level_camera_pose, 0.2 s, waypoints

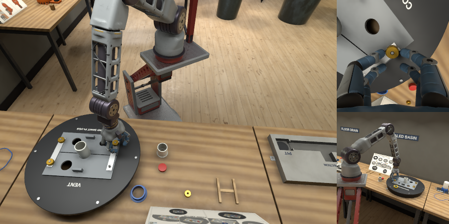R -206 744 451, 1 100 0, 70 -1 71, 31, tips 18 -23 146, 18 23 147, -18 23 146, -18 -23 146. Base. Camera 836, 2 75 66, 100 -3 0
R449686363501600500570499571031t500500500i500500500m500500500r500500500 B500500500

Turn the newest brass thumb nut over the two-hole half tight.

R449686363500600499566500575022t500504500i500496500m500496500r500505500
